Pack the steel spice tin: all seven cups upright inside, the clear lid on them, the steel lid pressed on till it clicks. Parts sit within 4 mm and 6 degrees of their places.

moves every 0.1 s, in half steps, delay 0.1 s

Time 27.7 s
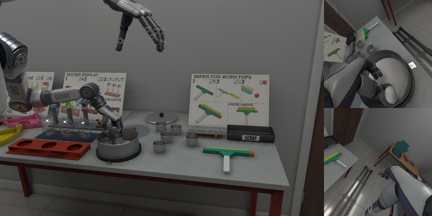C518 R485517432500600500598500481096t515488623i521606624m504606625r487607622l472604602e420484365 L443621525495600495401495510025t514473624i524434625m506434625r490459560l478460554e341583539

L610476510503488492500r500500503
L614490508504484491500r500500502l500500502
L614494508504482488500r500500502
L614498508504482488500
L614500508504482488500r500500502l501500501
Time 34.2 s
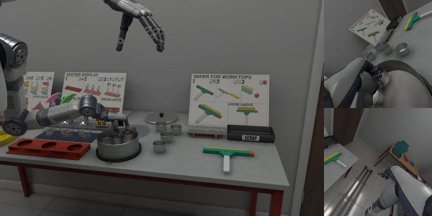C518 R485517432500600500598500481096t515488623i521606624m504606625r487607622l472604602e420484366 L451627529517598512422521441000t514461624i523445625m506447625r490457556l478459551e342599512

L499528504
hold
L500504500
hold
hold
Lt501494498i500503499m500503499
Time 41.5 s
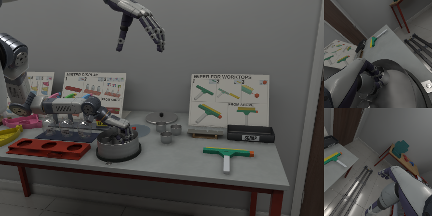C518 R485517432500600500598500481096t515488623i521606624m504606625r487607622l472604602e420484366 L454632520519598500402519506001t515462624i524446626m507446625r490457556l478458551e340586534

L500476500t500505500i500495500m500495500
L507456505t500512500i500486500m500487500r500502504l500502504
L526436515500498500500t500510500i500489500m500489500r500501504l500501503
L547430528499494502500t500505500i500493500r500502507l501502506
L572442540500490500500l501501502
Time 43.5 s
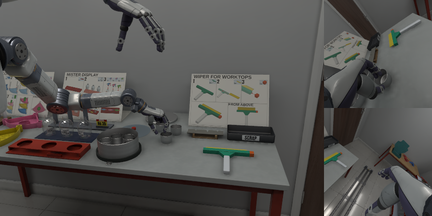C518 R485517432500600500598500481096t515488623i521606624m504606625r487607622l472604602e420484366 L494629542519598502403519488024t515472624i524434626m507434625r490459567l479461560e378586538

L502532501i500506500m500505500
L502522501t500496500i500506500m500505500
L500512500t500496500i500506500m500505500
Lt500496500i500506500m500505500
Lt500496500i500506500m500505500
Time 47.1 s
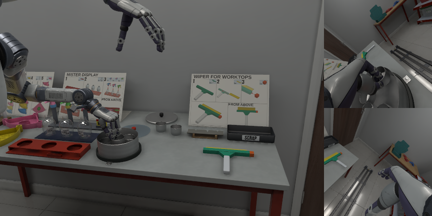C518 R485517432500600500598500481096t515488623i521606624m504606625r487607622l472604602e420484365 L443622512520598491409522535000t515463624i524448626m507446625r490458556l478458551e332574543

L505544496
L504536498
L503528500
hold
hold
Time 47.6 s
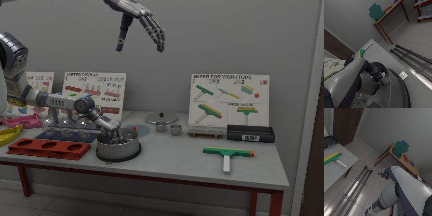C518 R485517432500600500598500481096t515488623i521606624m504606625r487607622l472604602e420484365 L444631511521598492409522535000t515463624i524448626m507446625r490458556l478458551e333577541

hold
Lt502489496i498507497m499504498r500499500
Lt501496499i499502499m500501499
L500498500t500501500i500499500m500499500r500501500
L500492500t500503500i500497500m500497500r500501500
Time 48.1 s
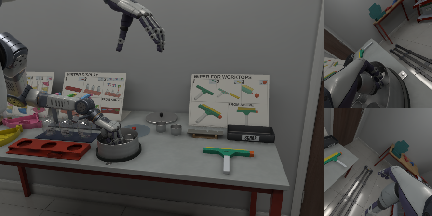C518 R485517432500600500598500481096t515488623i521606624m504606625r487607622l472604602e420484365 L444631511521598492409522535002t515463624i524447626m506446625r490458556l478458551e333577541

L503472502t500505500i500495500m500495500
L508452510t500513500i501486499m500487500r500500503l500502504
L526440533500492503500t500510500i500487499m500489500r500501504l500501503
L548440558500484507500t500504500m500493500r500501507l501502506
L566450577500478507500i499497500l500500503
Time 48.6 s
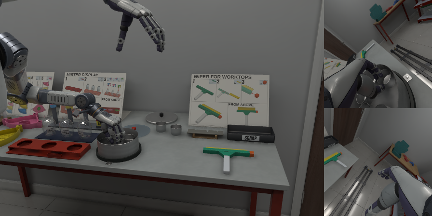C518 R485517432500600500598500481096t515488623i521606624m504606625r487607622l472604602e420484365 L446622515520598493408521532026t515475624i524434625m507433625r490459560l478460554e337575544

L573466587499476509500r500500504l500500503
L575480591500472510500r500500502l500500502
L575486591500470510500i500501500r500500502
L574490590500466510500
L575494591502466511500l501500501
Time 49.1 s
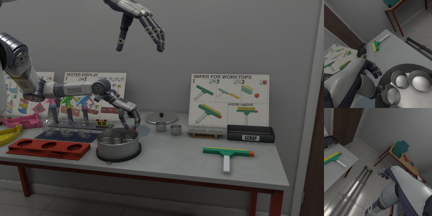C518 R485517432500600500598500481096t515488623i521606624m504606625r487607622l472604602e420484365 L464616536513599495402514512025t515473624i524433625m507433625r490460565l478460558e354575550

L575498591502466511500
L577502593502466511500
L577506592499466512500l500501501
L577508593500466510500
L574514593500468510500
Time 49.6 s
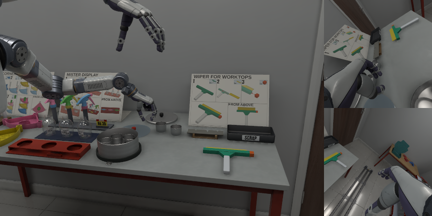C518 R485517432500600500598500481096t515488623i521606624m504606625r487607622l472604602e420484366 L480616555505600498401505486025t515473624i524433625m507433625r490460566l479461559e371573552

L572522589503472509500
L567534583501476508500
L562546572501480506500
L542554549502488504500
L525550527503494502500
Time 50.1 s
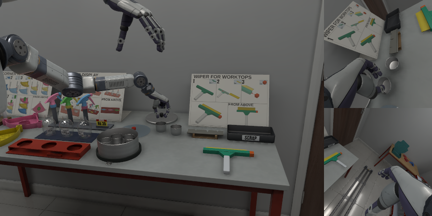C518 R485517432500600500598500481096t515488623i521606624m504606625r487607622l472604602e420484365 L497623577497600497407496463025t515473624i524433625m507433625r490460566l479461560e399570546

L509534508
hold
L500502500501500498500
hold
L501502498
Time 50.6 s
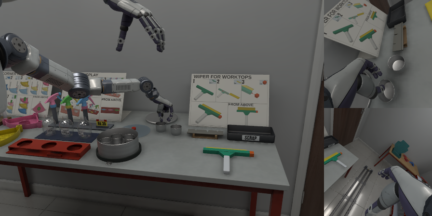C518 R485517432500600500598500481096t515488623i521606624m504606625r487607622l472604602e420484366 L499628580497600499408496462025t515473624i524433625m507433625r490460566l479461560e401570544

L501510498t500495500i500505500m500505500
L503524500
L503532502t500495500i500505500m500505500
L503528502t500495500i500505500m500505500
L502518501t500495500i500505500m500505500
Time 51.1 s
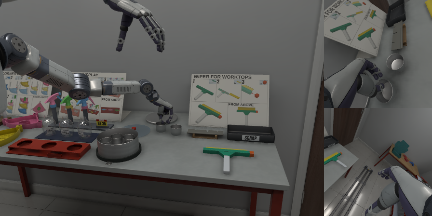C518 R485517432500600500598500481096t515488623i521606624m504606625r487607622l472604602e420484365 L500632580497600498408496462016t515469625i524438625m507438625r490460566l479461560e403571542

L500508500t500495500i500505500m500505500
Lt500495500i500505500m500505500
Lt500495500i500505500m500505500
Lt500495500i500505500m500505500
Lt500498499i500501499m500501499
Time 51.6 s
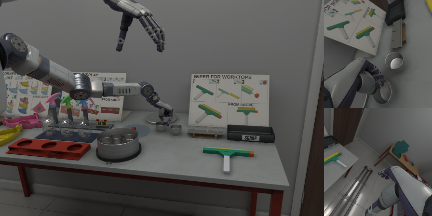C518 R485517432500600500598500481096t515488623i521606624m504606625r487607622l472604602e420484365 L500634580497600499408497462001t515462625i524446626m507445626r490460566l479461560e404571542

Lt501494497i499502498m499502498r500500499l500499499
Lt501489496i498504498m499504497r500500497l501500497
L500488500t501487495i498505498m499506497
L498464499i499506498r500500497l501500497
L491436492500498500500r500500497l501500497
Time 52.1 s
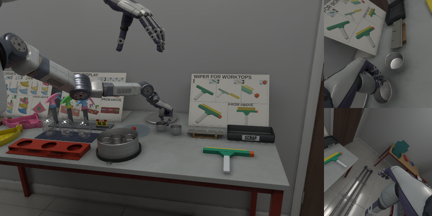C518 R485517432500600500598500481096t515488623i521606624m504606625r487607622l472604602e420484365 L500634580497600499408496462000t515459624i523446625m506446625r490460563l479461558e404571542

L476416476500494500500
L458416456499492502500i498506498r500500497l500500498
L441430437499490502500r500500497l500500498
L430450425499488502500l500500498
L425466419497488500500r500499498l500499498
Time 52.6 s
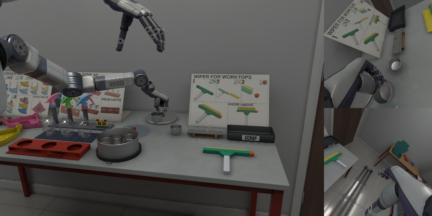C518 R485517432500600500598500481096t515488623i521606624m504606625r487607622l472604602e420484365 L491616571497600499410496457000t515459624i523447625m506446625r491460559l479461554e387570551

L423478417496486502500e429522504
L422486416498486503500e436526494
L422494416498486503500r499499499l500499499
L422496416498486503500
L420500415498486503500
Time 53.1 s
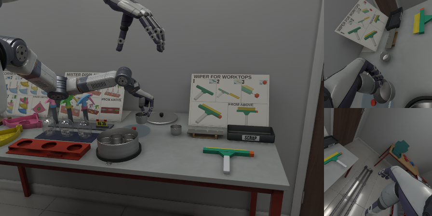C518 R485517432500600500598500481096t515488623i521606624m504606625r487607622l472604602e420484366 L473611551496600497415495447000t515459624i523447625m506446625r490459557l479459552e371576550

L421502414498486503500r500499499l500499499
L421504414498486503500
L420504415498488503500
L422504416498490503500
L425504419499490502500e460518477
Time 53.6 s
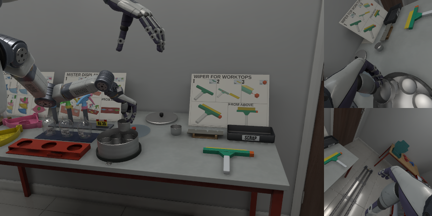C518 R485517432500600500598500481096t515488623i521606624m504606625r487607622l472604602e420484366 L456611533495600496421494439000t515459624i523447625m506446625r490458556l478458551e361581545

L435506428499492502500
L448506445499494502500
L468506466
L486504485
hold
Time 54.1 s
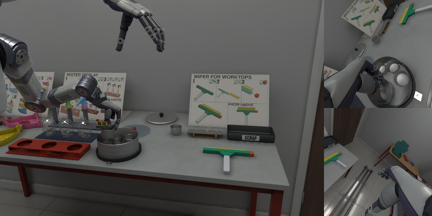C518 R485517432500600500598500481096t515488623i521606624m504606625r487607622l472604602e420484366 L441612518495600495425493434000t515459624i523447625m506446625r490458556l478458551e353585540

hold
L500500500
L498502499
L496514495498500499500
L494528491498500496500
L492542490497500493500
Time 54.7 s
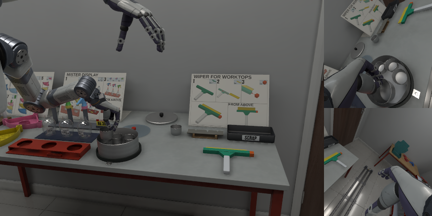C518 R485517432500600500598500481096t515488623i521606624m504606625r487607622l472604602e420484365 L441614517495600494425492434000t515459624i523447625m506446625r490458556l478458551e351585539

L492546494497500493500
L495548497t500489496i499507497r500499500
L498546499
L500548500
L498546499e489502495
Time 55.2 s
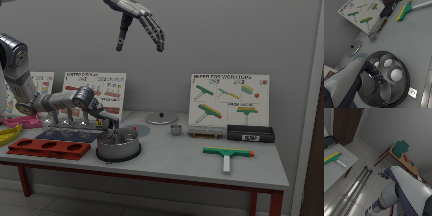C518 R485517432500600500598500481096t515488623i521606624m504606625r487607622l472604602e420484365 L440624516498600493425494434000t514459624i524447625m506446625r490457556l478458551e346587536

L498538499
L498528499
hold
hold
hold
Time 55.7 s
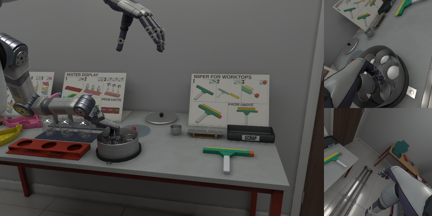C518 R485517432500600500598500481096t515488623i521606624m504606625r487607622l472604602e420484366 L440632516498600493425494434000t514459624i524447625m506446625r490457556l478458551e344587535

L502500497
L504500498
L504500498
hold
hold
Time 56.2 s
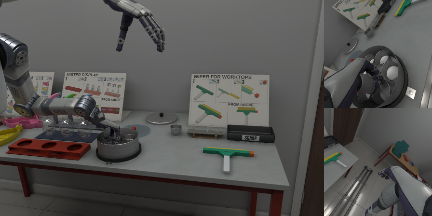C518 R485517432500600500598500481096t515488623i521606624m504606625r487607622l472604602e420484366 L440632515498600493425494434000t514459624i524448625m506446625r490457556l478458551e345588535

hold
Lt500494498i499503499m500503499
L500498500t500499500i500501500m500501500
L500496500t500502500i500498500m500498500
L500490500t500504500i500496500m500496500
L502472501t500511500i501488500m500489500r500501502l500501501
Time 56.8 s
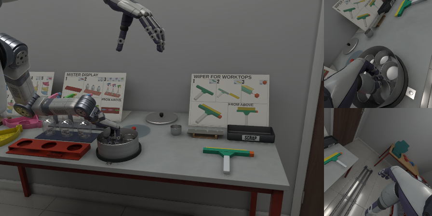C518 R485517432500600500598500481096t515488623i521606624m504606625r487607622l472604602e420484366 L440632515498600493425494434001t514461624i524446625m506444625r490457556l478458551e345588535

L507450505501500498500t501512500i500487500m500488500r500500504l501502505
L531438522502504497500t501509500i500491500m500492500r500501503l500501504
L561440542503506495500r500502506l501502504
L587456561506508495500r500502505l500501504e569482538
L596476569507508493500r500501505l501501504e570480536
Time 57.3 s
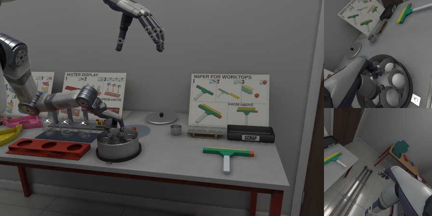C518 R485517432500600500598500481096t515488623i521606624m504606625r487607622l472604602e420484366 L445621519500600494423496436025t515473624i524434625m506433625r490459560l478460555e350586538

L599490571507510493500r500500502e564480530
L599498571508512491500r500500502
L600500570510512490500l500500501
L600502570510512490500
L600504570510512490500
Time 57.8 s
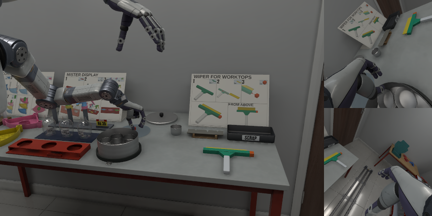C518 R485517432500600500598500481096t515488623i521606624m504606625r487607622l472604602e420484366 L469618536506600500418505442025t515473624i524434625m506433625r490460566l479461559e366582545

L599506571510512490500
L597512570508512491500
L596516569508510491500
L594524568506510492500
L589532562506508492500
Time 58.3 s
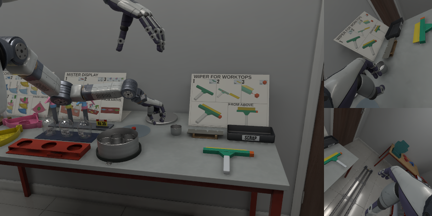C518 R485517432500600500598500481096t515488623i521606624m504606625r487607622l472604602e420484366 L495620554514599507414515452025t515473624i524434625m506433625r490460566l479461559e386578545

L566538546
L542542527504502498500
L519530511
L506516502501502498500
hold
